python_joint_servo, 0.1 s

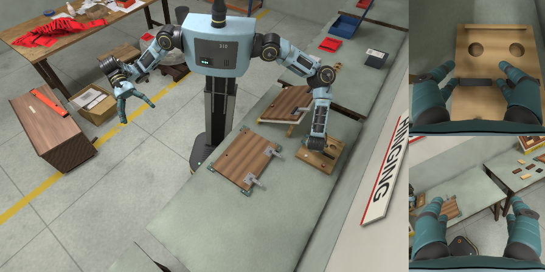R joints 6 41 23 127 -96 83 -98, 467 -257 415, 58 63 -51, 62 -75 -22, 112, tips 19 -66 131, 19 66 131, -19 66 131, -19 -66 131. L joints 2 70 -37 77 58 -89 -111, 206 585 46, -57 29 -77, 44 90 0, 74, tips 18 45 131, 19 -45 131, -19 -45 131, -19 45 131. Torso joints 847. Base. Camera 983 154 1067, -56 -15 -81, -21 98 -3
right.servo_j([0.097, 0.718, 0.401, 2.212, -1.676, 1.451, -1.716])
right.gripper.move(0.112)
right.move_thumb(0.019, -0.066, 0.131)
right.move_index(0.019, 0.066, 0.131)
right.move_middle(-0.019, 0.066, 0.131)
right.move_ring(-0.019, -0.066, 0.131)
left.servo_j([0.029, 1.227, -0.651, 1.339, 1.008, -1.550, -1.945])
left.gripper.move(0.074)
left.move_thumb(0.018, 0.045, 0.131)
left.move_index(0.019, -0.045, 0.131)
left.move_middle(-0.019, -0.045, 0.131)
left.move_ring(-0.019, 0.045, 0.131)
torso.move(0.847)
base.move(0.000, 0.000, 0.000)

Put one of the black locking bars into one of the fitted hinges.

left.servo_j([0.029, 1.227, -0.652, 1.339, 1.007, -1.548, -1.944])
left.gripper.move(0.072)
left.move_thumb(0.018, 0.043, 0.131)
left.move_index(0.019, -0.042, 0.131)
left.move_middle(-0.019, -0.042, 0.131)
left.move_ring(-0.019, 0.043, 0.131)
